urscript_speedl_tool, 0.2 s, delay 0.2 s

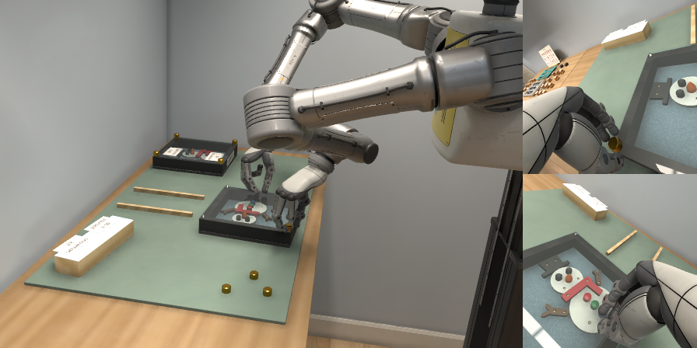R 34 565 1397, 17 97 -19, -98 15 -10, 5, tips 17 40 134, 26 61 136, 7 61 135, -11 44 71. L 105 566 1189, 0 100 0, 82 0 58, 24, tips 15 -31 134, 25 -71 136, 7 -71 135, -11 -43 71. Base. Camera 635, 2 35 94, 100 -6 0

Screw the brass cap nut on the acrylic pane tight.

speedl(in_tool([0.000, 0.000, 0.000, 0.00, 0.00, 0.00]), a=5) # right
rq_move(225) # right
set_thumb([0.000, 0.000, 0.000]) # right
set_index([0.000, 0.000, 0.000]) # right
set_middle([0.000, 0.000, 0.000]) # right
set_ring([0.000, 0.000, 0.000]) # right
speedl(in_tool([0.001, 0.003, 0.001, -0.02, 0.06, 0.18]), a=5) # left
rq_move(233) # left
set_thumb([0.003, -0.014, 0.000]) # left
set_index([0.000, 0.019, 0.001]) # left
set_middle([0.000, 0.019, 0.000]) # left
set_ring([0.000, 0.000, 0.000]) # left
set_base([0.000, 0.000, 0.00])
